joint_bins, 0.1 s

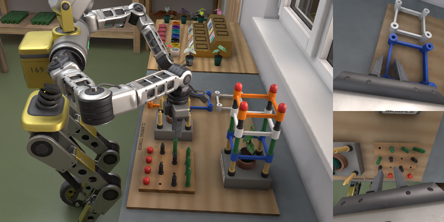R joints 115 70 -113 109 -82 88 -147, 401 -337 164, 0 0 -100, 7 -100 0, 30. L joints 92 29 -123 96 -144 45 -89, 569 113 30, 66 -12 -74, -18 -98 0, 30. Torso joints 327. Base. Camera 221 -1229 854, 13 82 -56, 99 -14 3

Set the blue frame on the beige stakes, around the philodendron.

128 128 128 128 128 128 128 69 128 128 128 128 128 128 128 0 128 128 128 128
